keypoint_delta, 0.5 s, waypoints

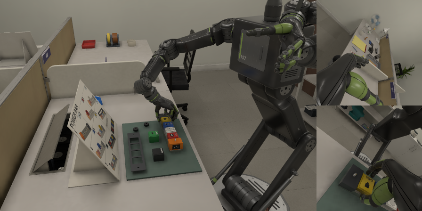R 29 676 1171, 2 100 1, 98 -2 18, 53, tips 16 14 124, 24 82 126, 7 82 125, -10 42 57, -22 41 52. L 255 177 650, -92 14 -37, -39 -34 86, 96, tips 15 12 123, 21 -106 124, 4 -106 125, -13 -107 122, -28 -104 102. Base. Camera 734, -1 46 89, 100 1 0

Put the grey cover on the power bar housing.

R500485500495499499504499499t499498500i500499500m500500500r500498508l501498507 L500500500499500499499500499 B500500500
